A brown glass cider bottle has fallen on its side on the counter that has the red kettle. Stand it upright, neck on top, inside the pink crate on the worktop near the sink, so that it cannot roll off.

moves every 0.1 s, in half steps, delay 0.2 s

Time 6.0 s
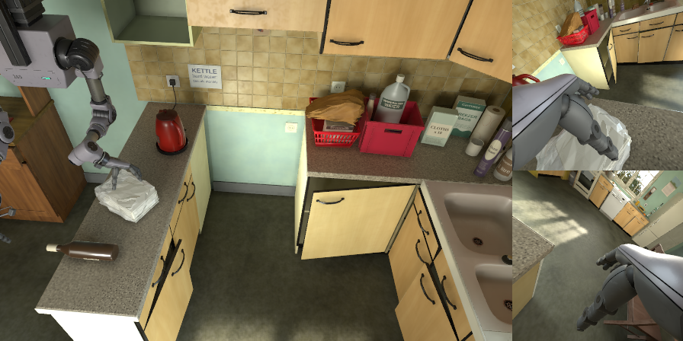C544 R254802441499600500492500400096t515488623i526605624m505606625r484606622l460602603e233733542 L361785522512596474417496444096t515512623i526395624m505394625r484394622l460398603e322746600

hold
B500503502
B501509505
B503519511
B504529517
B505539522
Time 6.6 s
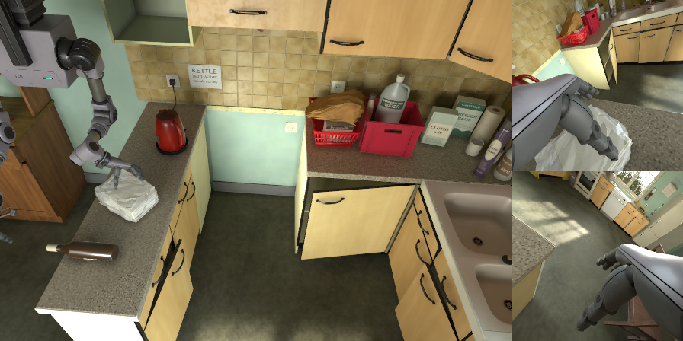C544 R259803440499600500493500400096t515488623i526605624m505606625r484606622l460602603e237733540 L365785523513596474418496443096t515512623i526395624m505394625r484394622l460398603e326746600

B506547527
B506554531
B507559534
B507565537
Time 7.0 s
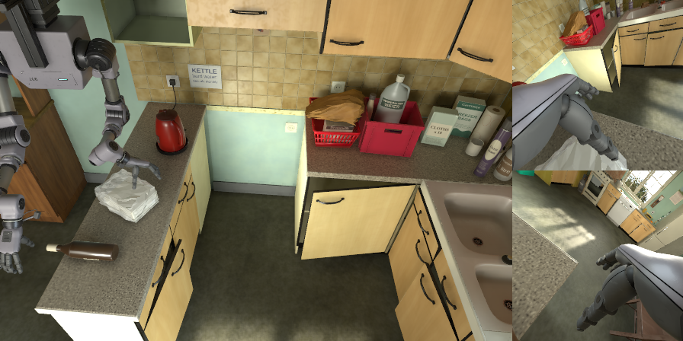C544 R290802435499600500501500400096t515488623i526605624m505606625r484606622l460602603e260733534 L390785526515596475423496437096t515512623i526395624m505394625r484394622l460398603e344746600

B508569540
B507570540
B507571541
B507570540
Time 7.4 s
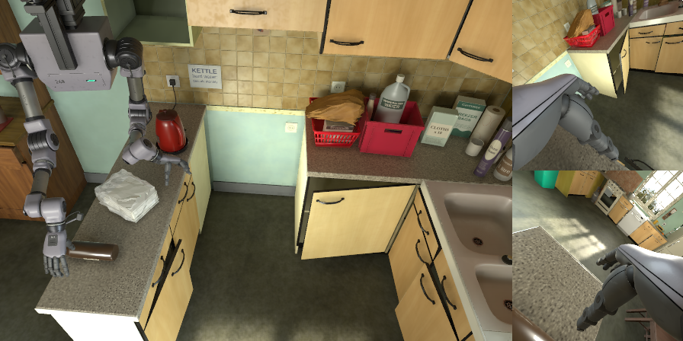C544 R336802433499600500512500401096t515488623i526605624m505606625r484606622l460602603e295733528 L425785535517596477430496428096t515512623i526395624m505394625r484394622l460398603e371746603

B508567539
B507563537
B506558534
B506553530
